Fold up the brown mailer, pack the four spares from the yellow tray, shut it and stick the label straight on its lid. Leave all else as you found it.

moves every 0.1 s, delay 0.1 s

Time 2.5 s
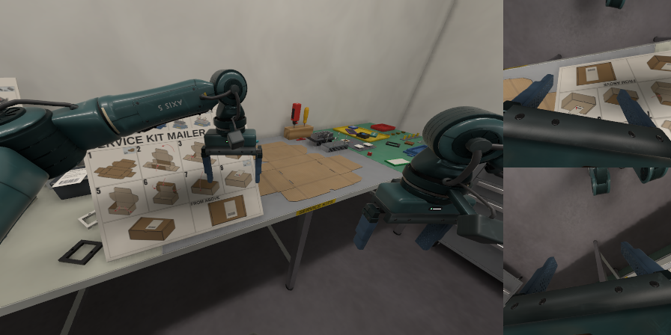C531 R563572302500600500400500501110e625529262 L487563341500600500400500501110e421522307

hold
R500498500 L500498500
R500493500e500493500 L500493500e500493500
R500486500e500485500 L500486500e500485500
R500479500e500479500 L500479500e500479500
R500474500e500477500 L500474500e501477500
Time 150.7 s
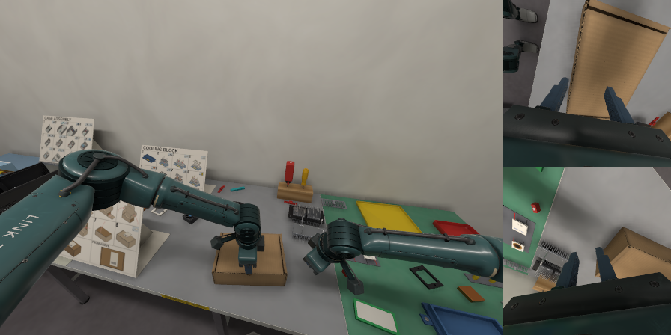C531 R546628329500594534418519446030e614560281 L495629331501599515503485599057e429538312

L461458513509500500500e461470485
L455466515510500500500e458475481
R500500500 L452467515510500500500
L452468515510500500500
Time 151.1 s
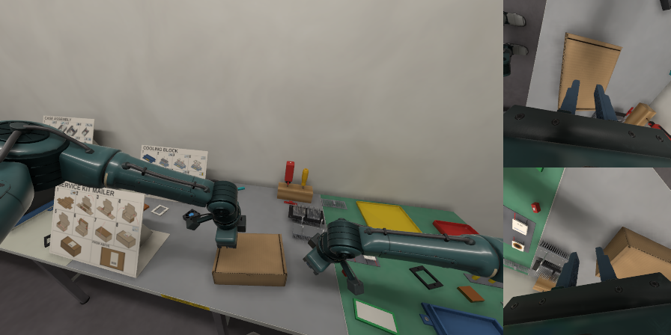C531 R546628329500594534418519446030e614560281 L480612336501597526503474596025e414525306

L452470514510499500500
L449473513511499501500e456490466
L447476510510499501500e457495463
L446479508509500500500
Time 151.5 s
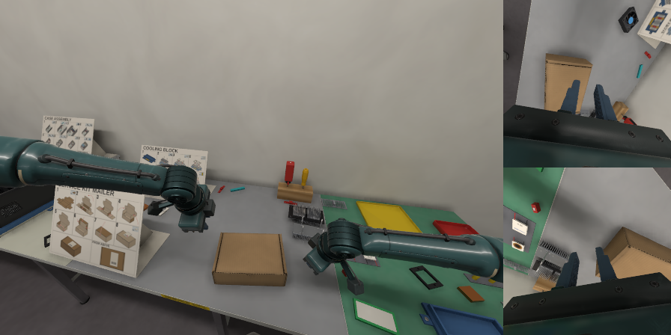C531 R546628329500594534418519446030e614560281 L457598342501591542502458591025e390520289

L444483506507500500500e455517456
L442488504506500500500
L442491503506499500500
L443492502507499501500e470529452
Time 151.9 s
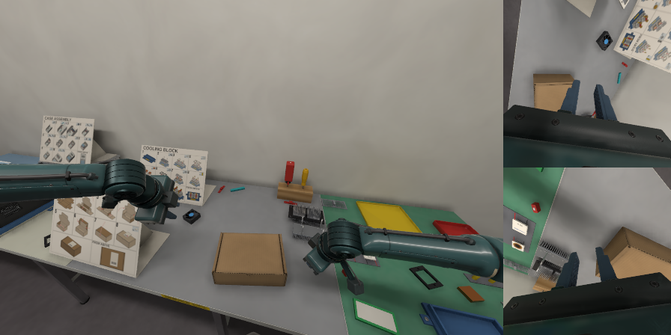C531 R546628329500594534418519446030e614560281 L434591344502586551502449586025e373528270

L441494501507499501500e475531451
L440495500506499501500e480526450
L442494501506500500500
L443494501507500500500
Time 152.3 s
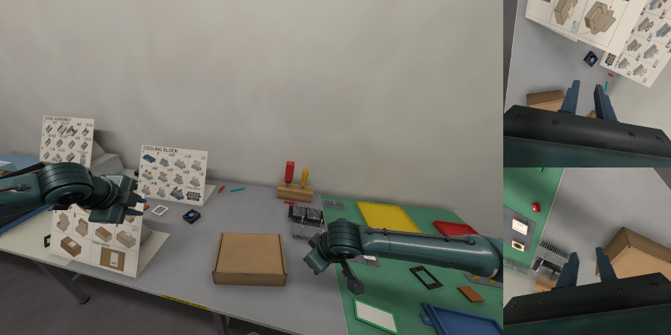C531 R546628329500594534418519446030e614560281 L410588345501581559502441581025e364539250

L442493501507500500500
L441494500506499500500
L441494500506499500500
L441494500506500501500
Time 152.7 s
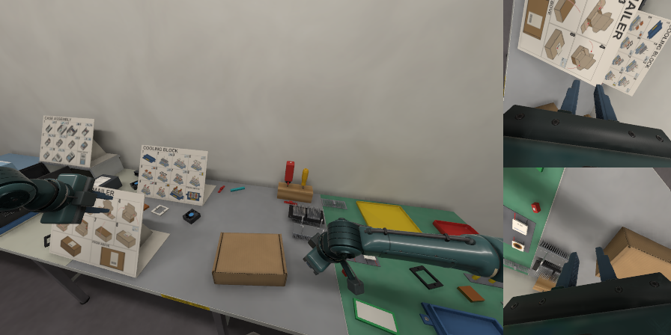C531 R546628329500594534418519446030e614560281 L389586345502576565501435576025e362545239

L446494501506500501500
L464496501e501507490
L486499500502500500500
hold
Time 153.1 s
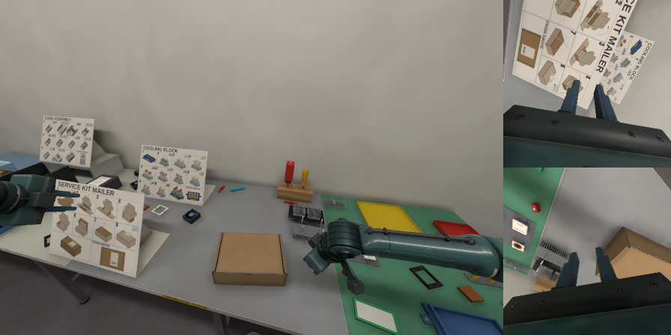C531 R546628329500594534418519446030e614560281 L368584346501571570501430571025e363549232

hold
hold
hold
B500501500
B501503499
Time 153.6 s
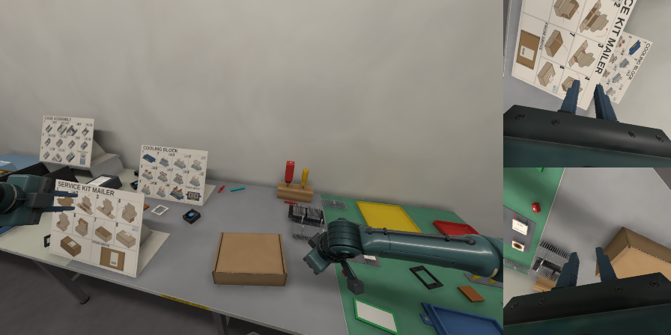C531 R546628329500594534418519446030e614560281 L367584346501570571501429570025e362549231

B501505499
B501508498
B502511498
B503513497
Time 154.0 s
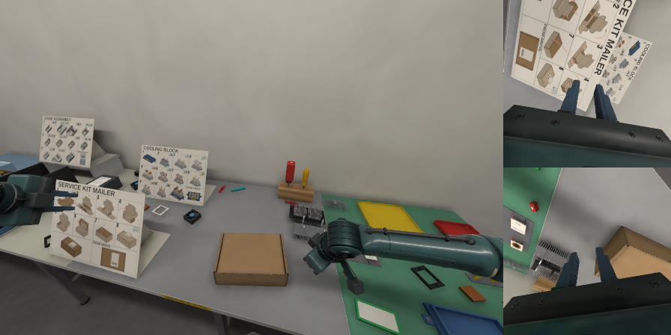C531 R546628329500594534418519446030e614560281 L367584346501571571501429571025e362549231

B503516496
B503519496
B504521495
L499500500 B504523495
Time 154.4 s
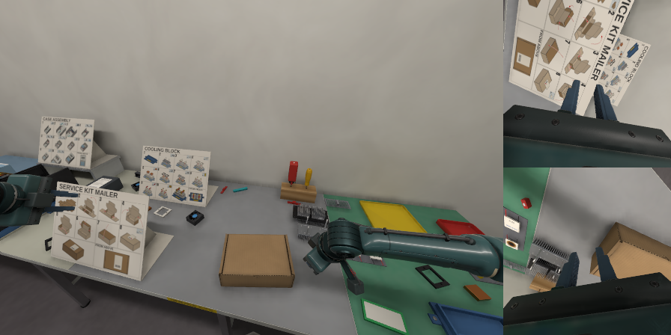C531 R546628329500594534418519446030e613560281 L367584346501571571501429571025e362549231

B505526494
B505528494
B506529494
B506531493
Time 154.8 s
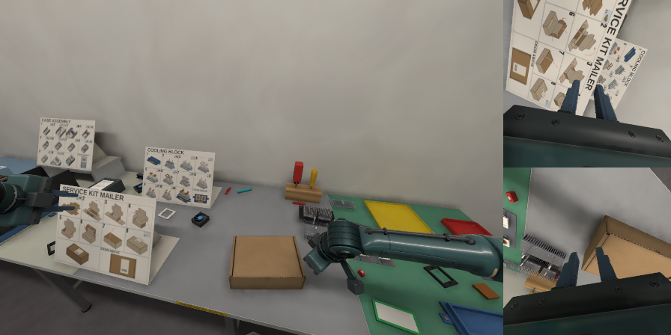C531 R546628329500594534418519446030e614560281 L368584346501571571501429571025e362549231

B506533493
B506535492
B507537492
B507538492
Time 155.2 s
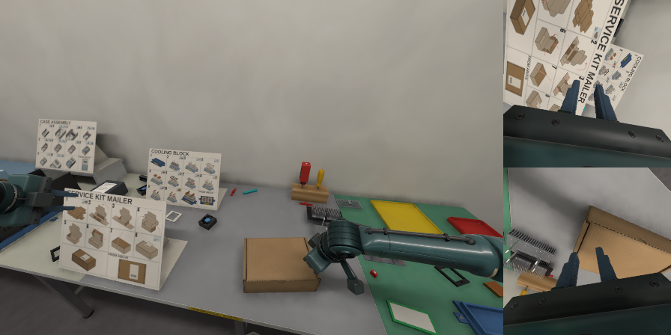C531 R546628329500594534418519446030e614560281 L368584346501571571501429571025e362549231

B508539492
B508540491
B508541491
B507541491
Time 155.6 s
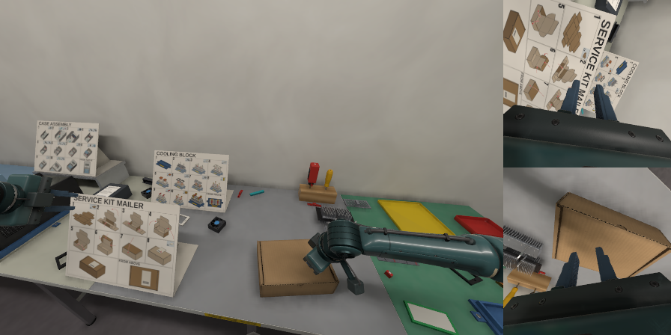C531 R546628329500594534418519446030e612560281 L367584346501571571501429571025e360549232

B508541491
B508542491
B508543491
B508542491
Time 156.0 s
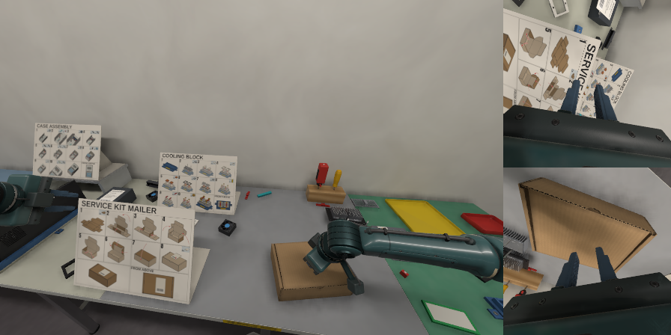C531 R546628329500594534418519446030e613560281 L367584346501571571501429570025e362549232

B508541490
B508541491
B507540491
B507540491
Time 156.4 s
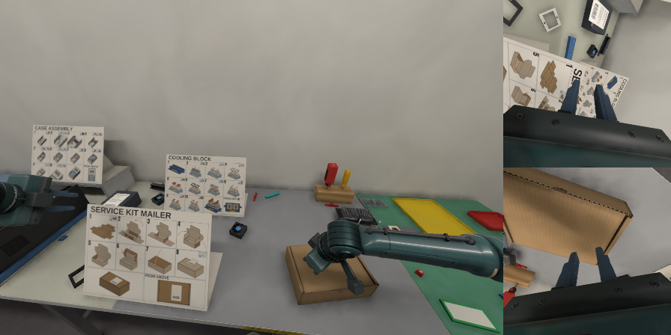C531 R546628329500594534418519446030e614560281 L368584346501571571501429571025e363549231

B507538491
B508538492
B507536493
B506535493
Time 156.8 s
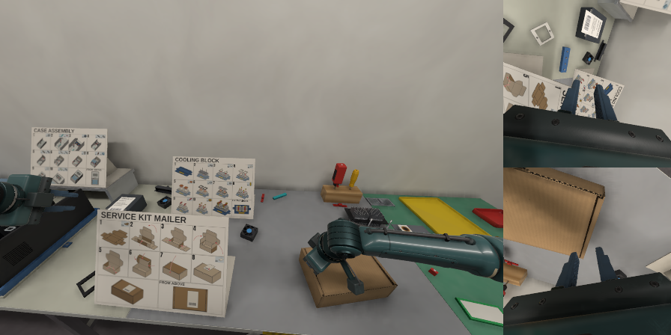C531 R546628329500594534418519446030e614560281 L368584346501571571501429571025e363549231

B506532493
B506531493
B506529493
B505527494
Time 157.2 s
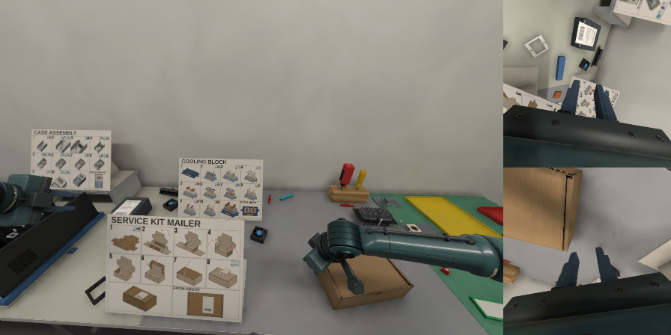C531 R546628329500594534418519446030e612560281 L368584346501571571501429571025e361549232

B504525495
B504523495
B504520495
B504517496
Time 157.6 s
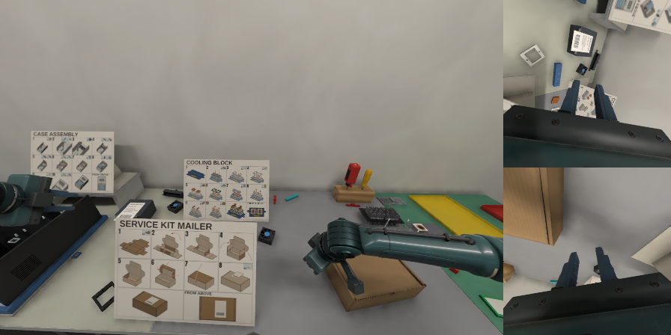C531 R546628329500594534418519446030e614560281 L368584346501571571501429570025e363549232

B503515497
B502512498
B501510498
B501507498
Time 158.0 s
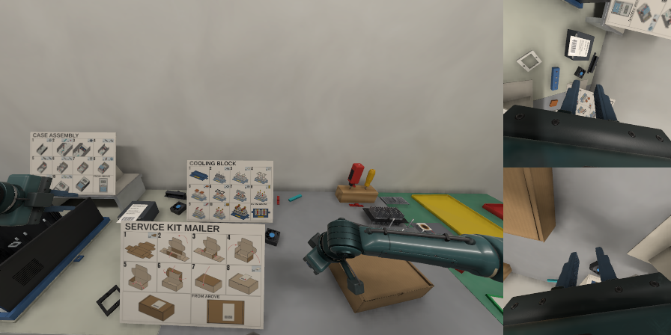C531 R546628329500594534418519446030e613560281 L368584346501571571501429571025e362549232

hold
hold
hold
hold
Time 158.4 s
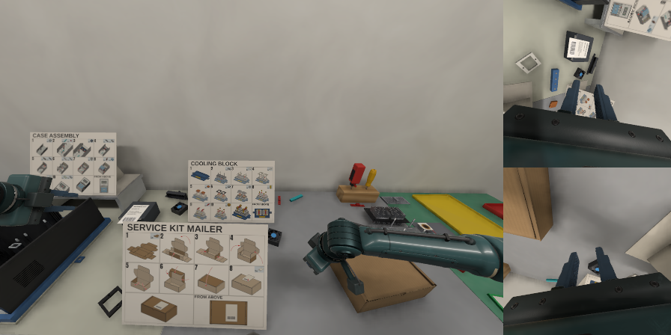C531 R546628329500594534418519446030e614560281 L368584346501571571501429571025e363549231

hold
L496520509501500500500
L493540517502500500500
L491551521503500500500
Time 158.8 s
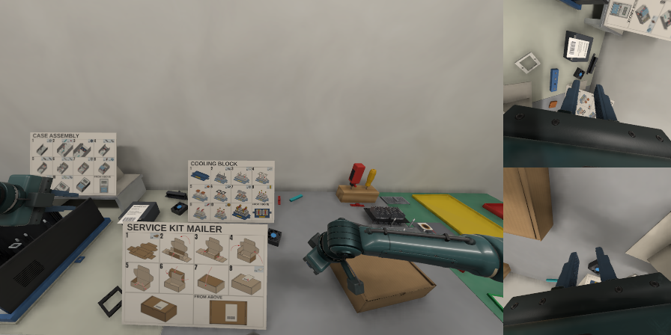C531 R546628329500594534418519446030e614560281 L367586347501570571501429570025e362549233

L491550521503500500500
L492550521503500500500
Re500499500 L492549521503500501500e504498537
L491546519503499501500e507505536
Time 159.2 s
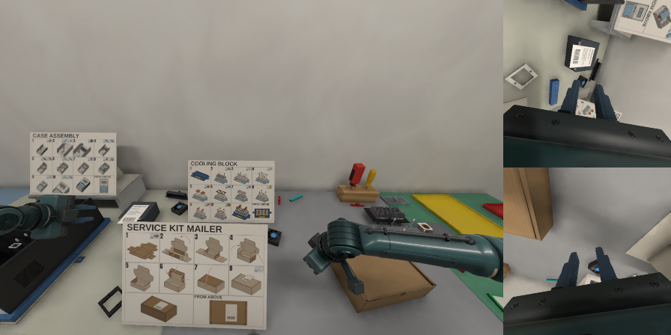C531 R546628329500594534418519446030e614560281 L364607356502567574501426567025e363544244

L492543517502499500500e508513532
L494531514502500500500
L496518507
hold
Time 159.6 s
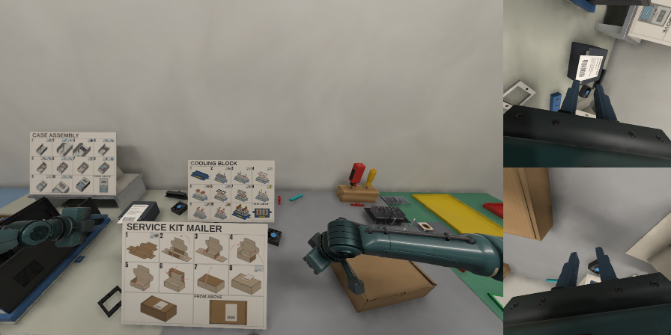C531 R546627329500594534418519446030e614559281 L361623363502565576501424565025e365548257

hold
hold
L500500500
hold
L500500499
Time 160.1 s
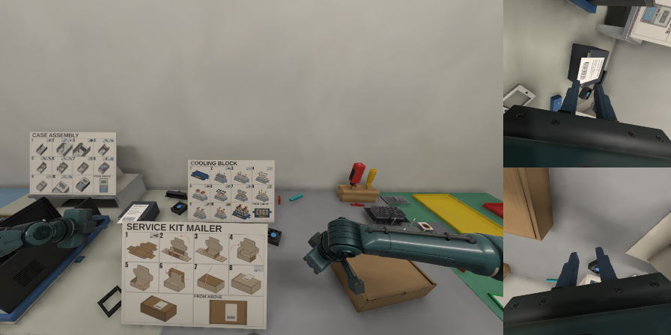C531 R546627329500594534418519446030e614559281 L361625363501565576501424565025e366549257

hold
hold
hold
L503515513500500500506
L506529526
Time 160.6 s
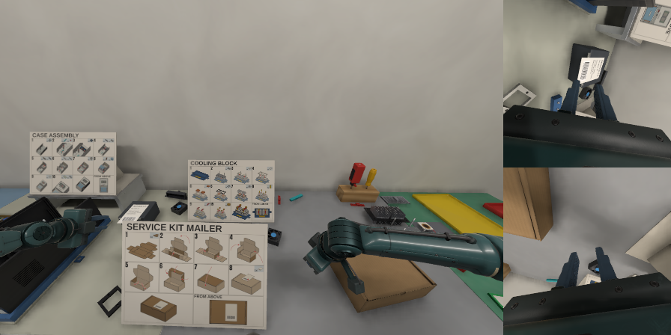C531 R546627329500594534418519446030e614559281 L360625363501564576501424564025e366550259

L507537531
L504532529
L502526524
L501520520
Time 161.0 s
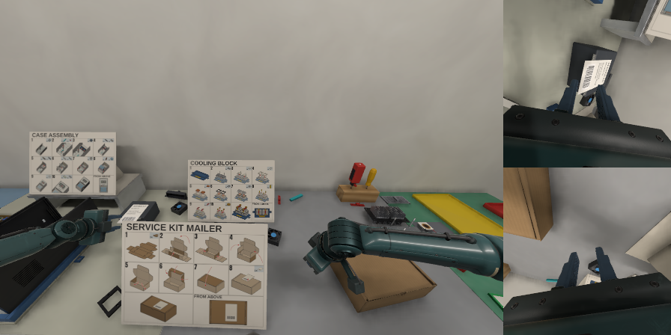C531 R546627329500594534418519446030e614559281 L363637374502565576501424565031e372562268

L500512512
hold
hold
L500500499500500501468
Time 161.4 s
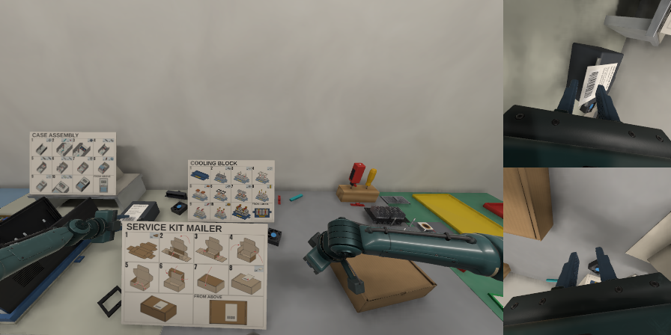C531 R546627329500594534418519446030e614559281 L363642379502565576501424565031e378570274

hold
hold
hold
hold
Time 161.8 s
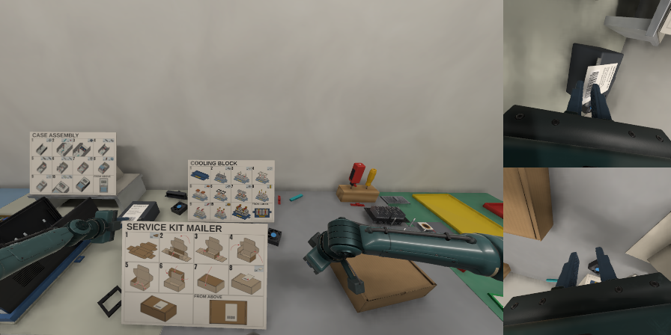C531 R546627329500594534418519446030e614559281 L363643379501565576502424565010e377569274

hold
L500502503500500500500
hold
L500501503
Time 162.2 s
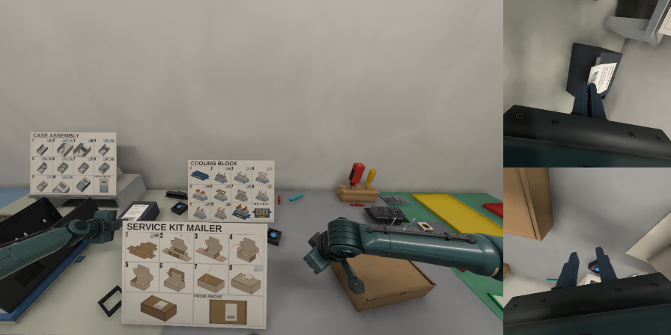C531 R546627329500594534418519446030e614559282 L363642379501564577501423564003e377569273

L500490503
L501476503
L504461498
L507450490e482451487
